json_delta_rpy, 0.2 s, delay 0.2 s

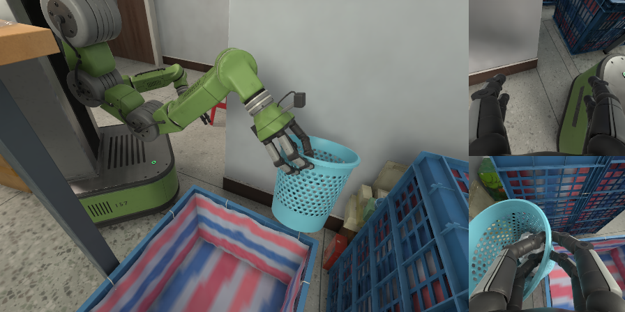R 467 -591 548, 42 -65 -63, -81 -58 6, 0, tips 18 -5 146, 18 7 145, -18 8 146, -18 -5 145. L 357 37 303, 14 -68 -72, -92 -36 17, 126, tips 18 74 147, 18 -74 147, -18 -74 147, -18 74 147. Camera 187 -857 856, 31 71 -64, 93 -36 5

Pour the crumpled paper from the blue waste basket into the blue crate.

{"right": {"position": {"x": -44.9, "y": -19.3, "z": 5.2}, "rotation": {"roll": -3.8, "pitch": 6.0, "yaw": -3.3}}}
